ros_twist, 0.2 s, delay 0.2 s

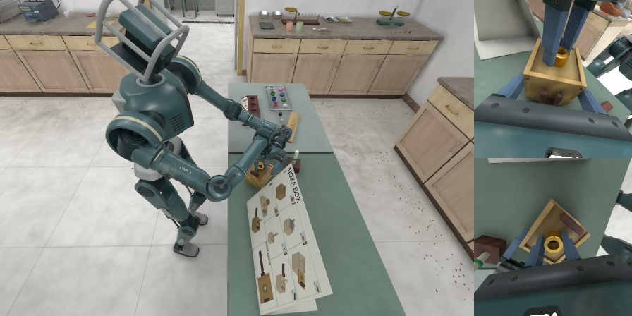R 466 0 89, -1 0 -100, -90 -43 1, 33. L 481 38 52, -41 -82 -40, -89 45 1, 93. Base. Camera 456 -687 894, -10 67 -74, 98 17 2

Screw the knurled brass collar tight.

right_twist: {linear: {x: 0.000, y: 0.000, z: 0.000}, angular: {x: 0.00, y: 0.00, z: 0.00}}
right_gripper: {position: 0.046}
left_twist: {linear: {x: 0.000, y: 0.000, z: 0.000}, angular: {x: 0.00, y: 0.00, z: 0.00}}
left_gripper: {position: 0.110}
cmd_vel: {linear: {x: 0.000, y: 0.000}, angular: {z: 0.00}}
